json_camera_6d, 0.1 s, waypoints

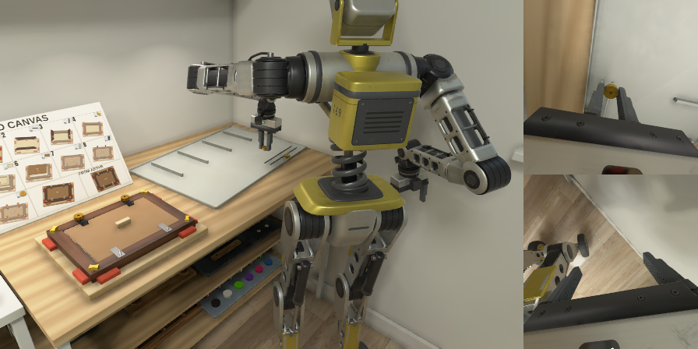R 511 100 1262, 16 86 48, 94 -29 20, 110. L 13 -109 1405, -3 88 47, -83 -28 48, 23. Base. Camera 637, 4 -89 -46
{"right": {"position": [0.511, 0.100, 1.262], "rotation": [-0.308, -0.416, 0.855, 0.937, -0.288, 0.198], "gripper": 0.110}, "left": {"position": [0.013, -0.109, 1.405], "rotation": [-0.552, 0.374, -0.746, -0.833, -0.279, 0.477], "gripper": 0.023}, "base": [0.000, 0.000, 0.000]}

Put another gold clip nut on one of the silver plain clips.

{"right": {"position": [0.511, 0.100, 1.262], "rotation": [-0.310, -0.417, 0.854, 0.937, -0.289, 0.198], "gripper": 0.110}, "left": {"position": [0.013, -0.113, 1.403], "rotation": [-0.543, 0.364, -0.757, -0.839, -0.278, 0.469], "gripper": 0.000}, "base": [0.000, 0.000, 0.000]}
